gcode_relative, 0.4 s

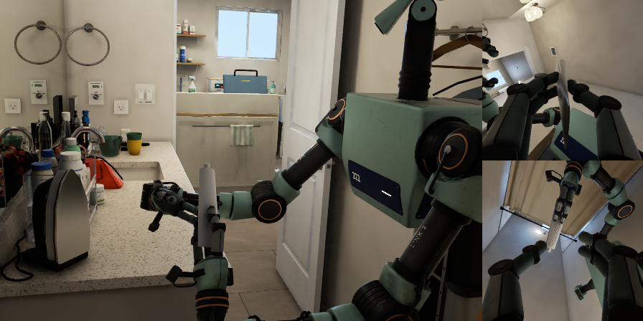R 528 -135 198, -22 96 19, -81 -8 -58, 45, tips 0 -32 145, 12 31 147, -12 31 147. L 498 44 238, -6 -65 76, -24 74 62, 6, tips 0 12 145, 12 -11 147, -12 -10 146. Camera 653 908 551, -23 -95 -22, -97 23 4

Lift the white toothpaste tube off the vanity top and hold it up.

T1 G91 G1 X7.0 Y-47.8 Z-21.6 A-10.2 B-12.6 C-3.2 S45.5
T2 G91 G1 X2.6 Y-4.1 Z-6.7 A1.3 B1.2 C-0.8 S0.0
